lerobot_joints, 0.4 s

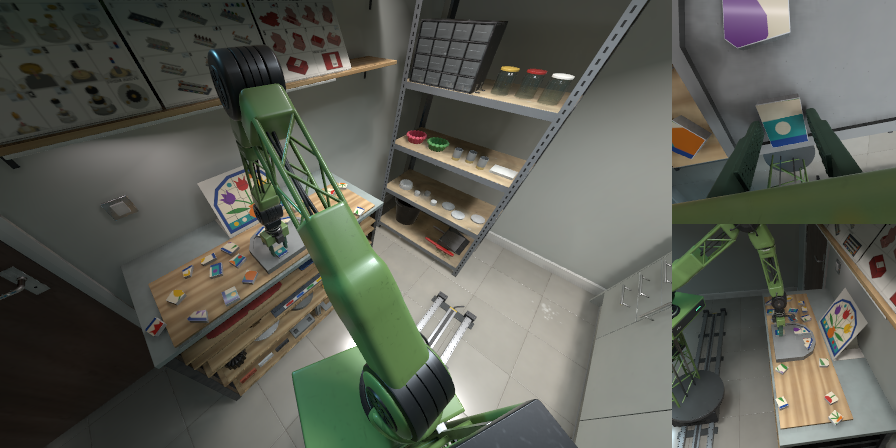R joints -16 49 121 -1 10 -8, 709 188 932, 0 0 -100, 43 -90 0, 56. Torso joints 816. Base. Camera 17 167 1740, 67 -24 -70, -34 -94 0
{"j1.pos": -16.2, "j2.pos": 48.5, "j3.pos": 121.2, "j4.pos": -1.1, "j5.pos": 10.3, "j6.pos": -8.3, "grip.pos": 54, "t1.pos": 815.6, "forward.pos": 0.0, "left.pos": 0.0, "turn_left.pos": 0.0}

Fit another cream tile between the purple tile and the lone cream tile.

{"j1.pos": -15.6, "j2.pos": 47.4, "j3.pos": 121.3, "j4.pos": -1.0, "j5.pos": 11.3, "j6.pos": -7.1, "grip.pos": 54, "t1.pos": 815.7, "forward.pos": 0.0, "left.pos": 0.0, "turn_left.pos": 0.0}
